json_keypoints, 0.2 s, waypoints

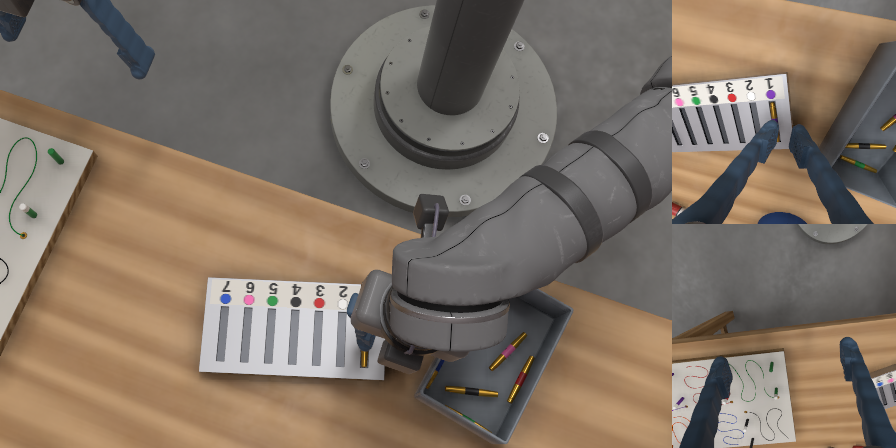R 556 -341 974, 0 0 -100, -8 100 0, 124. L 700 49 861, 5 -11 -99, -6 99 -11, 14. Camera 817 35 1618, -27 -10 -96, -37 93 1
{"right": {"points": [556.4, -341.3, 1093.8, 562.4, -412.9, 973.8, 550.5, -269.4, 973.9]}, "left": {"points": [694.6, 62.0, 979.8, 699.3, 65.5, 858.8, 701.2, 31.8, 862.6]}}

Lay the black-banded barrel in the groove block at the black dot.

{"left": {"points": [692.0, 92.7, 999.2, 705.3, 91.2, 878.8, 695.1, 59.9, 882.6]}}
